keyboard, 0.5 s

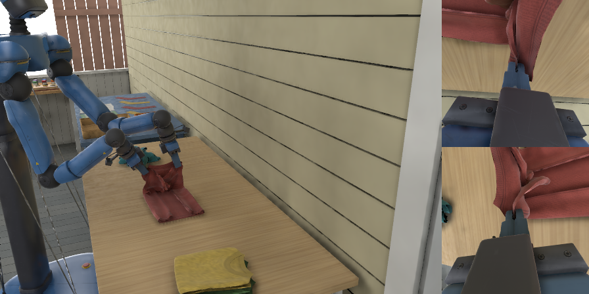R -339 623 1526, 33 81 49, 43 33 -84, 4. L -206 623 1590, 20 96 18, -38 -9 92, 3. Base. Camera 753, -1 33 95, 100 3 0

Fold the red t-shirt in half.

R> s1 x2 L> x1 B 24 -58 0.0
